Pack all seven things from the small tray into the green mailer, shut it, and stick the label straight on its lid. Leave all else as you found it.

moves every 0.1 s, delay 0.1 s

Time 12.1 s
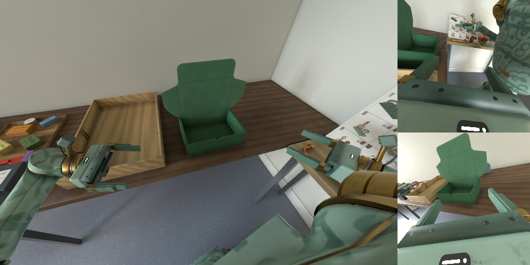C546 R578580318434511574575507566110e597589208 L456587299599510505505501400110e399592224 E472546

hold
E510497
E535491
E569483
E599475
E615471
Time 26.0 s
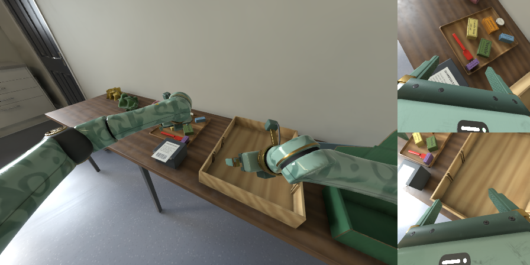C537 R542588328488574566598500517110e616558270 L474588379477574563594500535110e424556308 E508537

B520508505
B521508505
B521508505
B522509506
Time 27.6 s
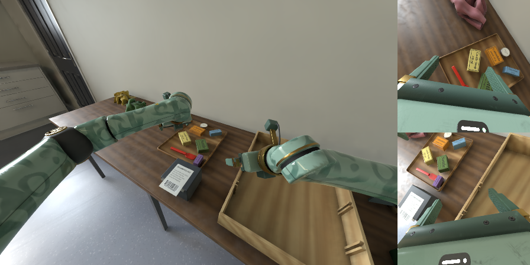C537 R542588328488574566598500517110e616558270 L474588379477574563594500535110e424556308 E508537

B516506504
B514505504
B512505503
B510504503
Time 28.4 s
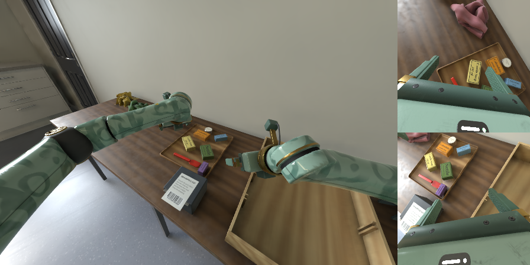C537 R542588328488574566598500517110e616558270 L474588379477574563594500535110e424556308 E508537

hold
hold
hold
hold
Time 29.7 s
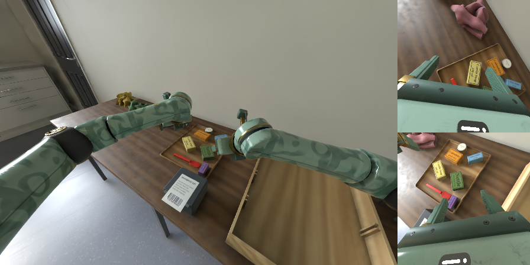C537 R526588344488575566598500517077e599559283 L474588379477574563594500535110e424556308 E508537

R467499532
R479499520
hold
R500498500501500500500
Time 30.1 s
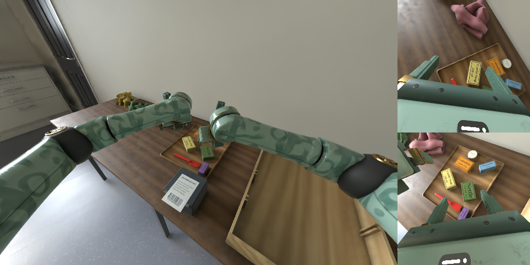C537 R514588356488575565598500517077e584558289 L474588379477574563594500535110e424556308 E508537

R501499499
R499503501
R499520510
R498539520
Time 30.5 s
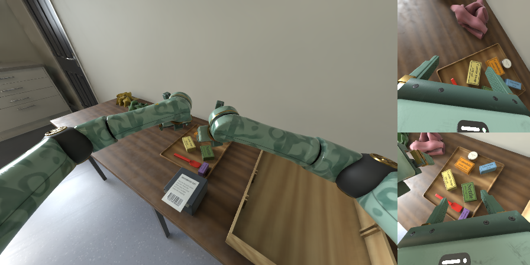C537 R514588357488574566598500517077e584558289 L474588379477574563594500535110e424556308 E508537

R498549526
R497550526
R498547524
R498543521
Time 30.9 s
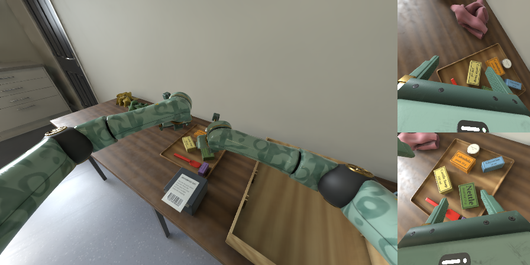C537 R513607367489575566599500517077e578567289 L474588379477574563594500535110e424556308 E508537

R498536518
R497527514
R498516507
hold
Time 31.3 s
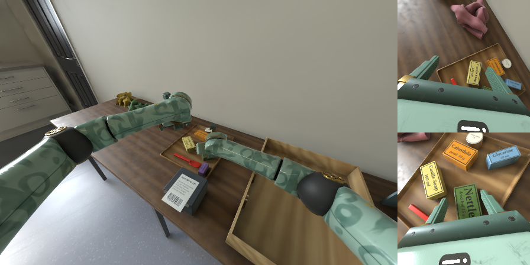C537 R512622374489575566599500517077e570572288 L474588379477574563594500535110e424556308 E508537

hold
R500499500500501500500
hold
hold
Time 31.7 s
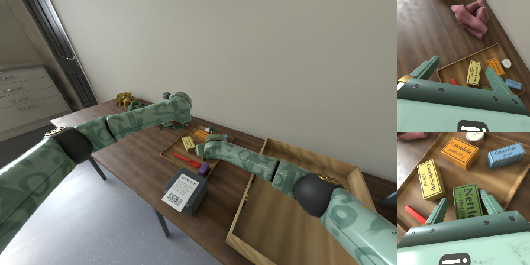C537 R512624375489574566599500517077e568573288 L474588379477574563594500535110e424556308 E508537

R500499499500500500475 L500499499500500500460
hold
hold
hold
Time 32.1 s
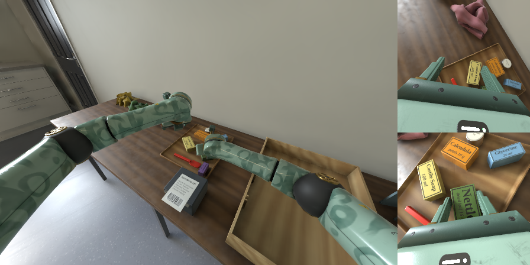C537 R512624375489574566599500516055e568573288 L474588379477574563594500535071e424556308 E508537

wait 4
R500497499
R501490499
R501480497
R501468493
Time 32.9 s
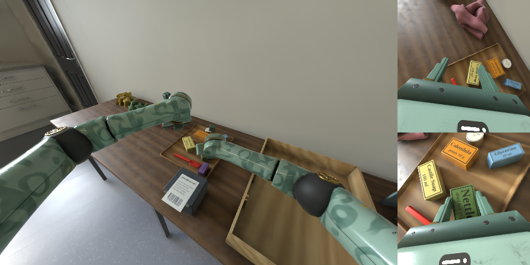C537 R512623375489575566599500516054e569572288 L474588379477574563594500535070e424556308 E508537

R502460489 L503499499
R509458483500501500500 L517499496
R515461477 L533499493
R525469471500502500500 L542499491
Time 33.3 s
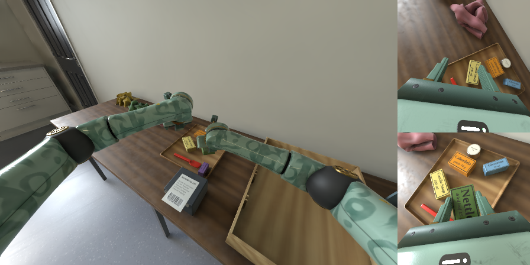C537 R514608371489574566599500516054e576567289 L476588378477574563594500535070e426555308 E508537

R532479467500503500500 L541499492
R535484465500503500500 L525499495
R535485465500503500500 L509499497
R535485465499503500500 L500499499
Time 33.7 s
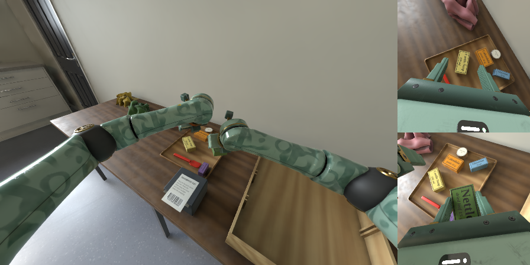C537 R525598358491574567599500513054e591564285 L491588376477574563594500535070e439555310 E508537

R536486465499504500500
R536486465499504500500
R533487467
R521491479
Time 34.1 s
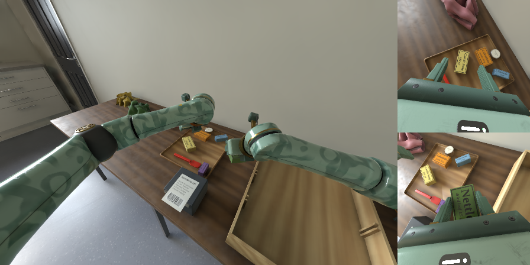C537 R540591344494574567600500508054e607561277 L491588376477574563594500535070e439555310 E508537

R509497492
R501500499500501500500
hold
hold
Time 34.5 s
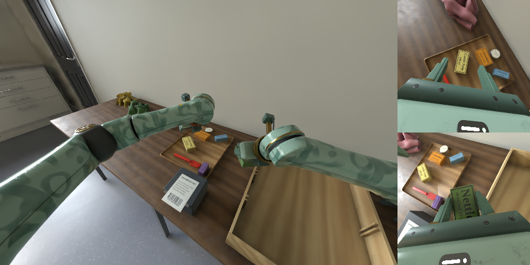C537 R546589338495574567600500507054e613559273 L491588375477574563594500535070e439555310 E508537

R500499499499500499500
hold
R499499499500500500500 L499511504
R500500499 L497530513
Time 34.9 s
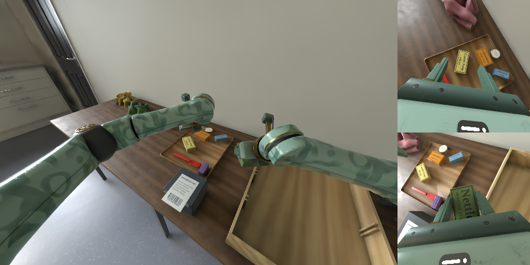C537 R546589338496575566600500507054e613559273 L491588376477574563594500535070e439555310 E508537

L496546520
L496551523
L496549521501501500500
L496545519
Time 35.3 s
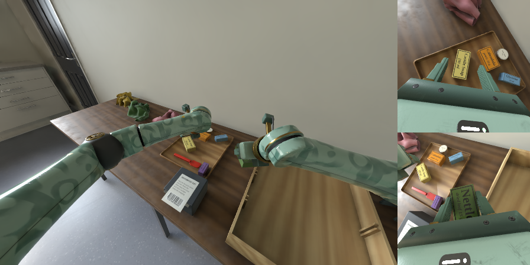C537 R546589338496574567600500507054e613559273 L490604383476575562594500535070e442562309 E508537

L495539517
L496531514
L497520510
L498508504
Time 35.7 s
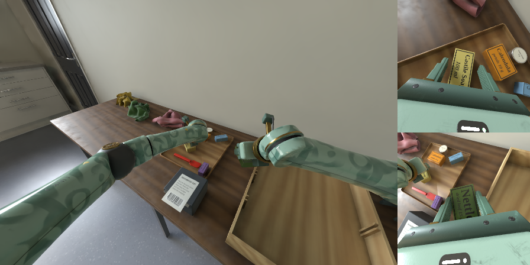C537 R546589338496574567600500507054e613559273 L488621390477574563594500535070e449568307 E508537

L500502500
hold
hold
R486494503500506500500 L500499500500500500475
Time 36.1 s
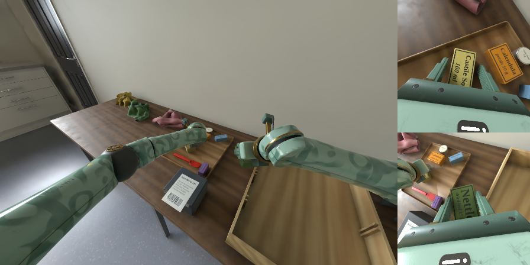C537 R546589338496574567600500507054e613559273 L488624392477574563594500534070e450569306 E508537

R471489507500512500500
R462486509500514500500
R466488508500513500500
R479492505501509500500
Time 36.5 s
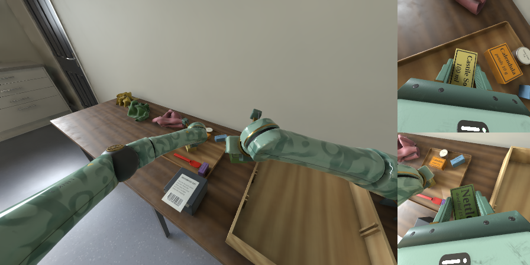C537 R536586341504575566600500493054e601556282 L488624392477574563594500534048e451569306 E508537

R492496501 L500498499
L501491498
L502481497
L502469494e489486505
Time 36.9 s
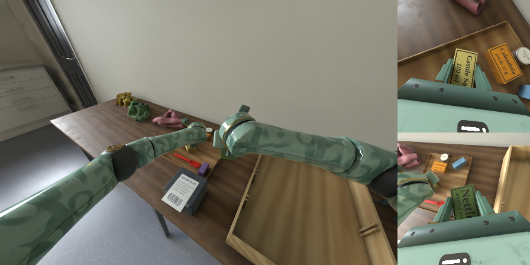C537 R531584342510574566599500485054e593553286 L488623391477574563594500534048e450568306 E508537

L502461491
L501457484500501500500
L500458477
L495465469500502500500
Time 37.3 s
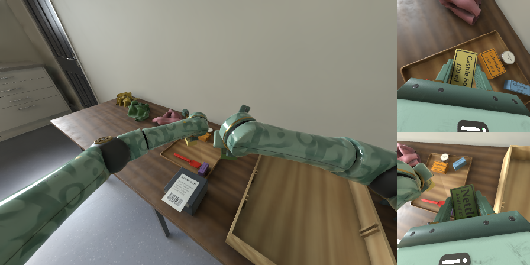C537 R531584342510574566599500486054e594553286 L489608388477574563594500534048e444563308 E508537

L490473462500502500500
L487478458499503500500e465494498
L487479457499503501500e468491497
L487480457499503501500
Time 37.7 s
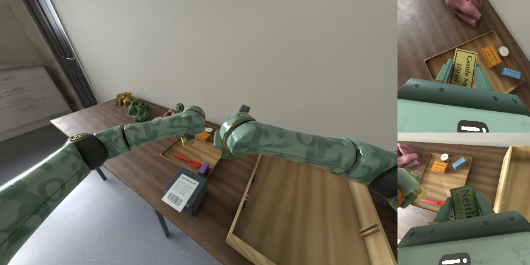C537 R531584342510574566599500486054e594553286 L486596373480574564595499530048e430560308 E508537

L487481459
L491488473500501500500
hold
hold
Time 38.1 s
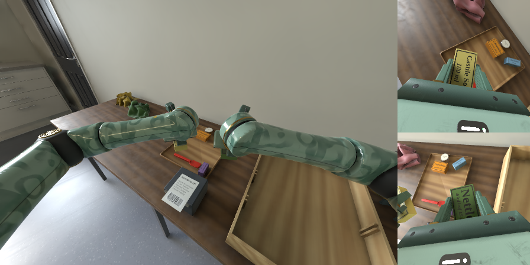C537 R531584342510574566599500486054e594553287 L481589358482574565596499527048e420557307 E508537

hold
hold
B497497494
B491491484
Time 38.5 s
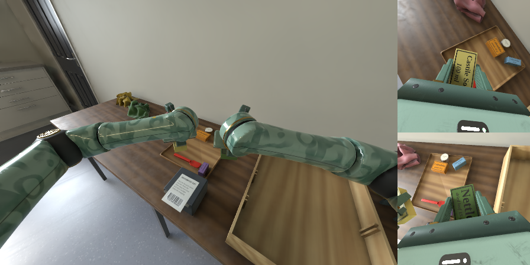C537 R531584342510574566599500486054e594553286 L481589358482574565596500527048e420557307 E508537

B484484472
B478477461
B472472451
L501498498 B467468443
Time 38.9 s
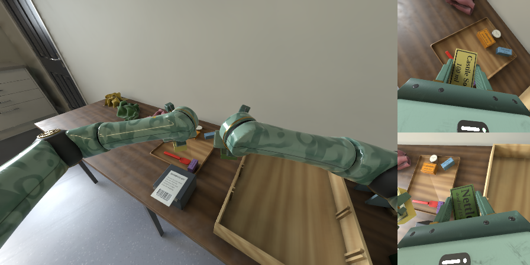C537 R531584342510574566599500486054e594553286 L481589357482574565596500527048e420557306 E508537

B463464437
B460461431
B458460428
B457459426
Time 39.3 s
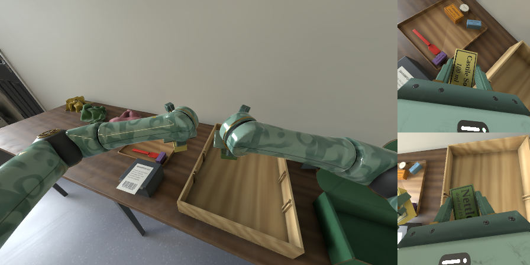C537 R531584342510574566599500486054e594553286 L481589357482574565596500527048e420556306 E508537

B458460428
B459461430
B462463434
B466467441
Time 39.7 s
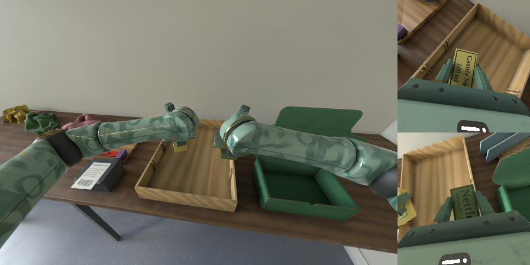C537 R531584342509574566599500486054e593553286 L481589357482574565596500527048e420556307 E508537

B471471449
B477477459
B483483470
B489489481
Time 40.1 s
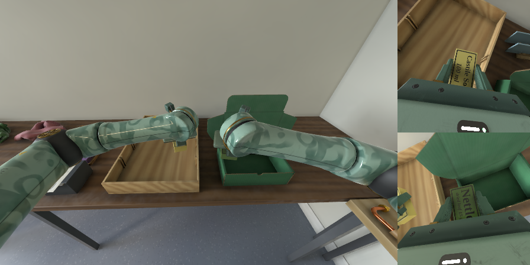C537 R531584342509574567599500486054e593554287 L481589357482574565596500527048e420556307 E508537

hold
hold
hold
hold
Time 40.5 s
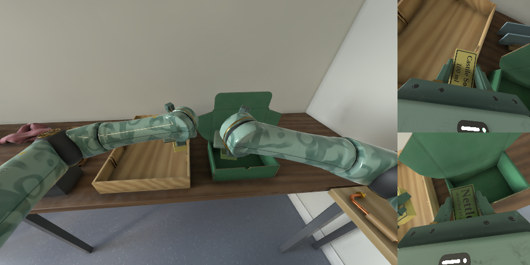C537 R531584342509574566599500486054e594553286 L481589357482574565596500527048e420556307 E508537

hold
hold
hold
R521502508
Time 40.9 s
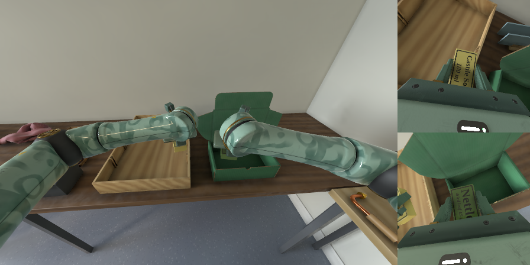C537 R531584342510574566599500486054e594553286 L481589357482574565596500527048e420556307 E508537

R543505517
R555508521500499500500
R555508521
R553507521
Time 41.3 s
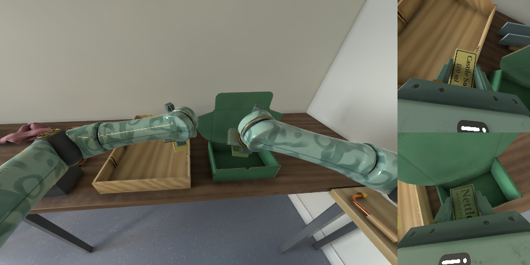C537 R545586348509574566599500486054e603556281 L481589357482574565596500527048e420556307 E508537

R549506520
R532504512
R512501504
R501499500500500499500
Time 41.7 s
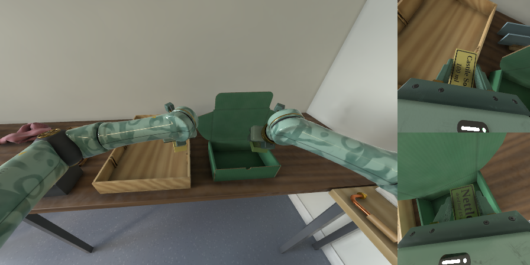C537 R564589355509574566599500487054e613558273 L481589357482574565596500527048e420556307 E508537

hold
R500499499
R500502501
R501518511
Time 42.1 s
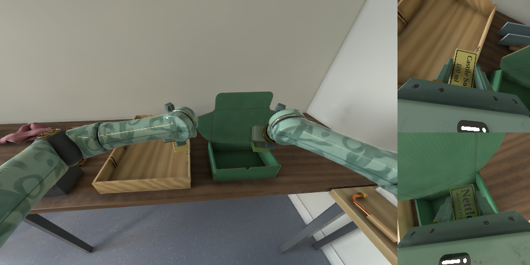C537 R564589356509574566599500487054e613558273 L481589357482574565596500527048e420556307 E508537

R504537522
R505547528
R506548527
R504544522
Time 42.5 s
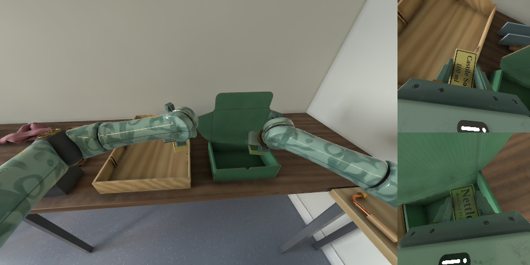C537 R566602363509575566599499487054e609564274 L481589357482574565596500527048e420556306 E508537

R502540516
R501535510
R501529505
R500516501
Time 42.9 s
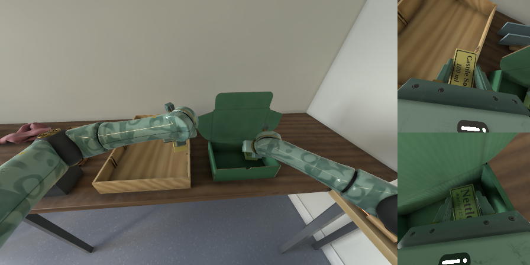C537 R568619371510575566599499486054e603571276 L481589357482574565596500527048e420556306 E508537

hold
hold
R500499500500500501500
hold
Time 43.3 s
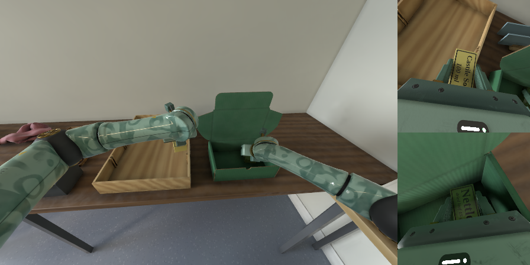C537 R568624371510574566599499487054e602573276 L481589357482574565596500527048e420556307 E508537

hold
R499499499500500500510
hold
hold
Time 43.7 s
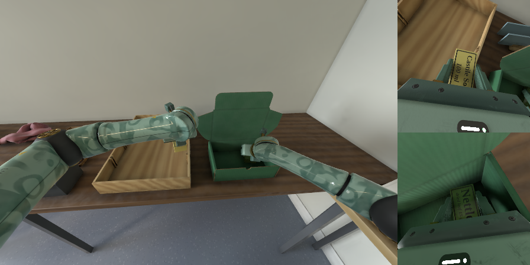C537 R568624371509574566599500487064e602573276 L481589357482574565596500527048e420556307 E508537

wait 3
R500496499
R500481497
R500463494
R500452488
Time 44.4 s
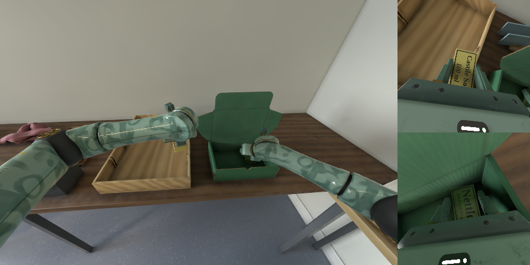C537 R567621371509575566599500487064e603572276 L481589357482574565596500527048e420556306 E508537

R498449482
R494450476499500500500
R489454472498500500500
R483459467497499500500
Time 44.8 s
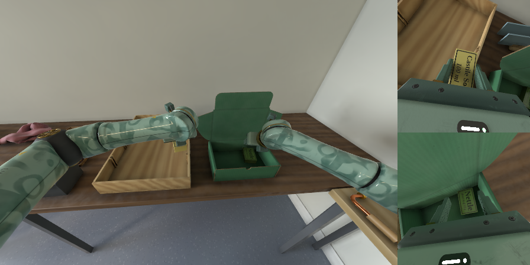C537 R566601364509575566599500487064e609564275 L481589357482574565596500527048e420556307 E508537

R479463463496499500500
R477468461495499500500
R475471459495499500500
R473476456494499500500
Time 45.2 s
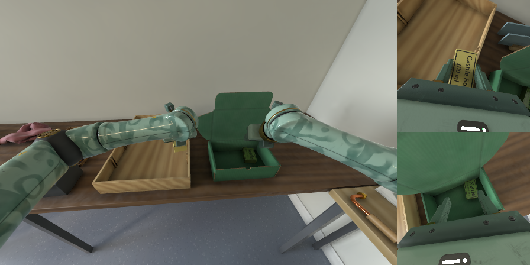C537 R558585350507577563599500488064e611556275 L481589357482574565596500527048e420556307 E508537

R472482454494499500500
R471488452494499500500
R470493452494499500500 L503497499
R470496451493499500500 L521489497
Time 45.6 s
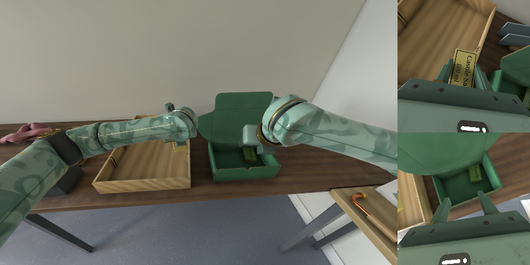C537 R546577332506582557600500490064e610546278 L481589357482574565596500527048e420556307 E508537

R470498450493499500500 L540481495
R471499450494499501500 L552482493
R470500450494499501500 L556488492
R469500451493499500500 L556497492
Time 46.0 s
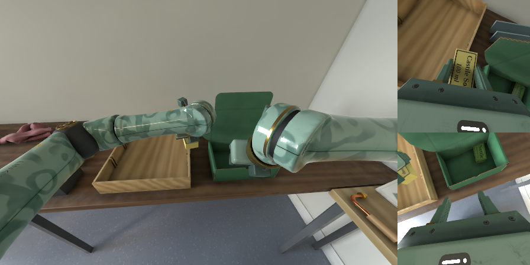C537 R534575312505586551600500492064e602534282 L494584356482574565596500527048e433552310 E508537

R469499451493499500500 L556504492500499500500
R470499450493499501500 L555508492
R470499449494499501500 L556510492
R470499450494499500500e455474505 L556511492
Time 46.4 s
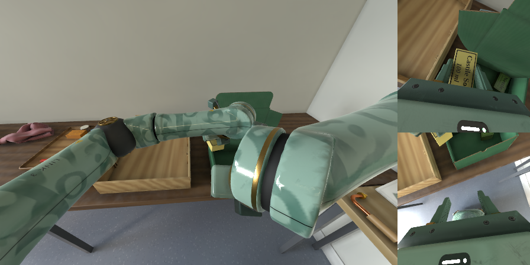C537 R521575292503590544600500493064e588520285 L518585353480574564596501529048e456550309 E508537

R471498454494499500500e454479502 L552510492
R481499470 L533507495
L513503498
R498500497
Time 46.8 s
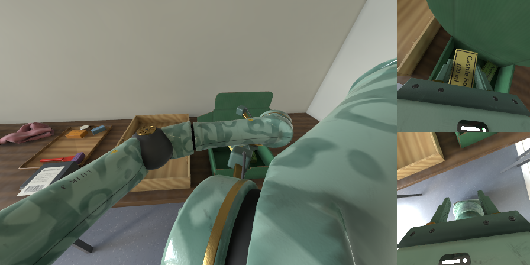C537 R510574275503592539600499494064e571511286 L537589351480574564596501529048e477552302 E508537

R499500499
R499500499499500500500 L499502501
L497519511
L495538522
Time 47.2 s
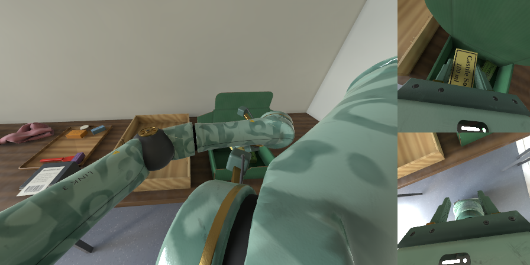C537 R510574274503593538600500494064e571511286 L538590351481574564596500528048e477552302 E508537

L494548528
L494548527
R500499499 L495544521
L496540515501501499500
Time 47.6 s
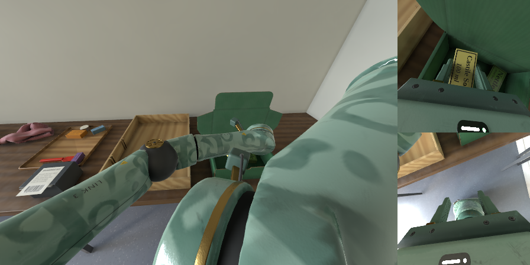C537 R510574274503593537600499494064e571511286 L536607361481574564596500529048e479560300 E508537

L498534510
L499528506
L499516502500501500500
hold
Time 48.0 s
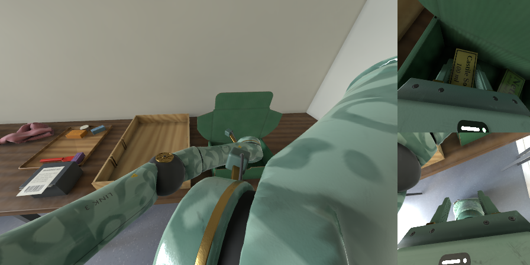C537 R510574274503593537600499494064e571511286 L535622366481574564596500528048e483566295 E508537

hold
hold
R500500499500500500484 L501500500500500500509
hold
